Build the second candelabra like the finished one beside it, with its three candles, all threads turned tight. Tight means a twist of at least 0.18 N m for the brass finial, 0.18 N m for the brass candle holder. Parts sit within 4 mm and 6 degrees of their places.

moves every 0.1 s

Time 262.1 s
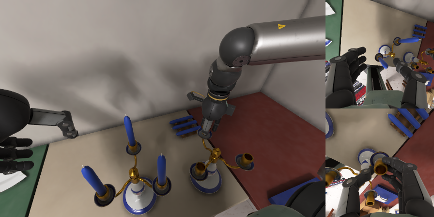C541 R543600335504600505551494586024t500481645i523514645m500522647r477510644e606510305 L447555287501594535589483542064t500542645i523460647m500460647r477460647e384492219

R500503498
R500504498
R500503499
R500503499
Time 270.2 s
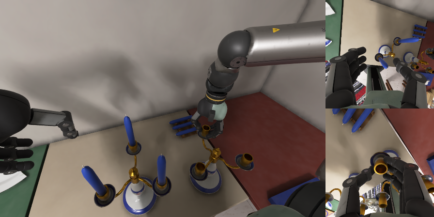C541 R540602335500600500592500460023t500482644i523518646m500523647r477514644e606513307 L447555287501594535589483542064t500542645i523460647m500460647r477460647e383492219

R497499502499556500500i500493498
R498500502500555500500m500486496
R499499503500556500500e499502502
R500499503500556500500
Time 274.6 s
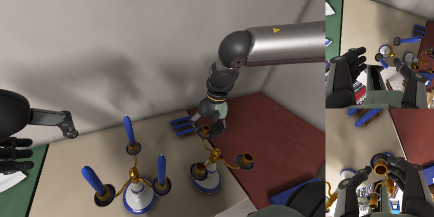C541 R541603335500600500600500502038t500471645i523527647m500527646r477527646e607513307 L447555287501594535589483542064t500542645i523460647m500460647r477460647e383492219

R502499498501445500500e501498497
R503499499501445500500
R503499499500445500500t500503499i500498499m500499500r500499500e500497498
R503499500500446500500t500506499i500494499m500496500r500495500
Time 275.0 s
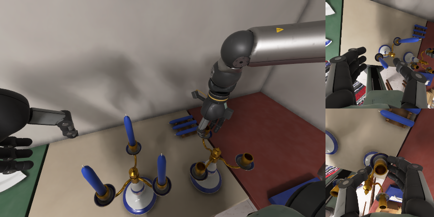C541 R543602335500600500567500575037t500472645i523526646m500526646r477527646e608513305 L447555287501594535589483542064t500542645i523460647m500460647r477460647e384492219

R502499501501449500500t500510500i500491500m500492500r500492500
R501500500501468500500t500511500i500489500m500489500r500489500
R500499499500488500500t500511500i500490500m500489500r500489500
Rt500502499i500501500m500499500r500501500e498497500
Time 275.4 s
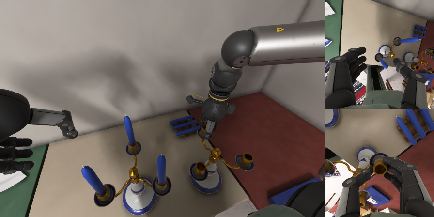C541 R543602336500600500533500595025t500479646i523515647m500522648r477516647e608512305 L447555287501594535589483542064t500542645i523460647m500460647r477460647e383492219

Rt500507497i500501499m500496498r500501499
Rt500512494i500499498m500492496r500500498
Rr500497498
Rt500515494i500494498m500488496r500494498
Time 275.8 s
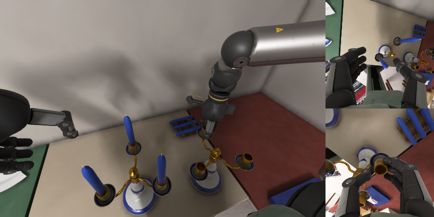C541 R543602335500600500533500595025t500481644i523516645m500523647r477516645e608512305 L447555287501594535589483542064t500542645i523460647m500460647r477460647e383492219

R499499499500513500500t500514495m500487497r500495499
R498499499500535500500i500495499
R498499498500550500500e499501502
R497499499500555500500
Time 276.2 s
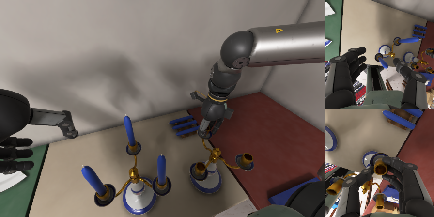C541 R542603335500600500577500564024t500481644i523515645m500523647r477512644e608513305 L447555287501594535589483542064t500542645i523460647m500460647r477460647e383493219

R497499499499556500500e498500502
R497499500499555500500
R497499500500556500500
R498499501500556500500e499502503
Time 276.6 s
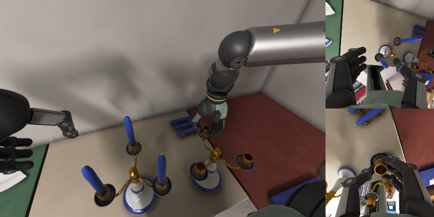C541 R541602335500600500599500487024t500482644i523515645m500523647r477511644e607513307 L447555287501594535589483542064t500542645i523460647m500460647r477460647e384492219

R498499501500556500500
R498499501499556500500
R499499502499556500500e499501502
R500499502500555500500
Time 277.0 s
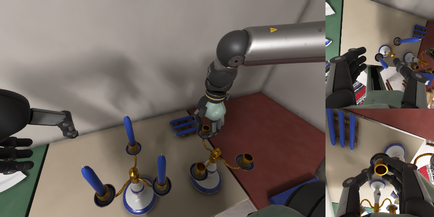C541 R540602336500600500557500418024t500482644i523515645m500523647r477511644e606514308 L447555287501594535589483542064t500542645i523460647m500460647r477460647e383492219

R500499501500555500500t500512495m500486495
R500500501500554500500e501503502
R501499501500555500500t500510496i500497499m500487496r500501501
R501499501500555500500t500512495i500496499e501502501
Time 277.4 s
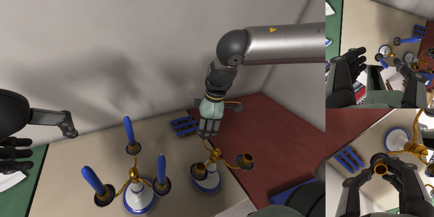C541 R541602337500600500478500403024t500481644i523515645m500523647r477512644e607516308 L447555287501594535589483542064t500542645i523460647m500460647r477460647e383492219

R502499501499556500500m500486496
R502499500499555500500r500499500
R502500500500555500500e501503501
R502499499500555500500t500510496i500497499m500487496r500501500
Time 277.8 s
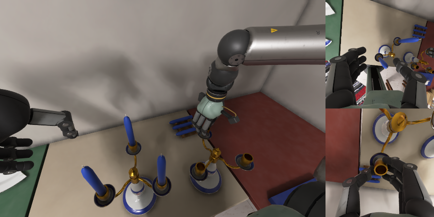C541 R542603338500600500413500450024t500482644i523515646m500523647r477512645e608518309 L447555287501594535589483542064t500542645i523460647m500460647r477460647e383492219

R502499499500556500500t500512496i500496499r500500499
R502499499499556500500t500510496i500497499r500501500e501502500
R502499498499556500500t500512496i500496499r500499500
R502499497500556499500t500513495m500486496
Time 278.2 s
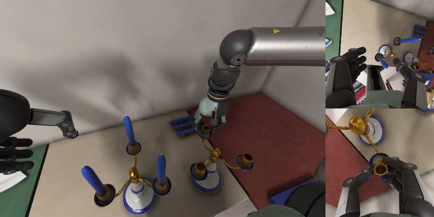C541 R543603338500600500405500530024t500481644i523515646m500523647r477512644e609519309 L447555287501594535589483542064t500542645i523460647m500460647r477460647e383492219

R501499497500556499500t500506498i500498499m500493498e501501500
R501499497499555500500t500500499i500500499m500500501r500500499
R500499497499555500500t500499500i500501500m500501500r500501500
R500500496500555500500i500501500m500501500r500502500e501502501
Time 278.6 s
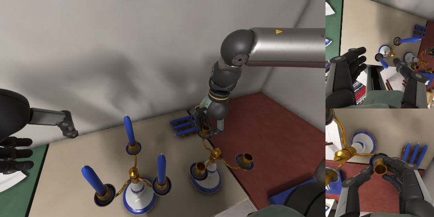C541 R543603337500600500458500591027t500479645i523516645m500524647r477512644e610521309 L447555287501594535589483542064t500542645i523460647m500460647r477460647e383492219

R500500497500542500500t500499500i500501500m500501499r500503500e500500500
R500499498500521500500i500502500m500502500
R500499499500494500500t500495500i500507501m500505500r500506501
R500499500500466500500t500492500i500512501m500506500r500510502
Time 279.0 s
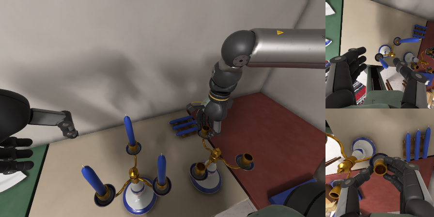C541 R543603336500600500472500596033t500477645i523520646m500527647r477516645e610521308 L447555287501594535589483542064t500542645i523460647m500460647r477460647e384492219

R500499501500450500500i500510501m500504500r500511502e497496500
R499499502501445500500t500496500i500505501m500501500
R498498502501444500500m500498500r500505501
R498499501501444500500e496495501
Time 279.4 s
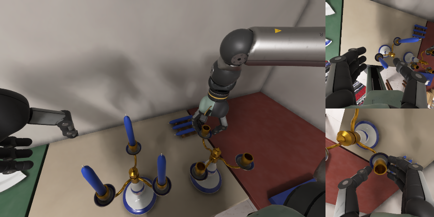C541 R543602338500600500411500546040t500471645i523527647m500528647r477526646e609520309 L447555287501594535589483542064t500542645i523460647m500460647r477460647e384492219

R498499500501445500500
R498499500501444500500r500501500
R497499500500445500500e496495501
R497499499500445500500
